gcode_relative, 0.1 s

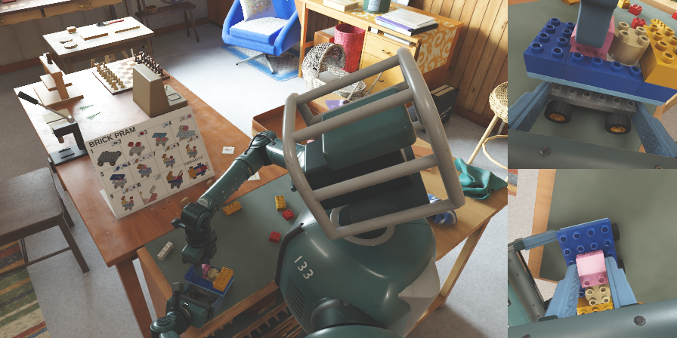R 374 -229 115, 0 1 -100, -34 -94 -1, 31. L 369 -193 39, -31 -85 -44, -94 34 1, 95. Base. Camera 169 450 1055, 6 -77 -64, -100 -7 -1

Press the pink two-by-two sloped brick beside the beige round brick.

T1 G91 G1 X-0.4 Y-0.1 Z-1.3 A0.0 B0.0 C0.0 S21.4
T2 G91 G1 X0.0 Y0.0 Z0.0 A0.0 B0.0 C0.0 S83.0
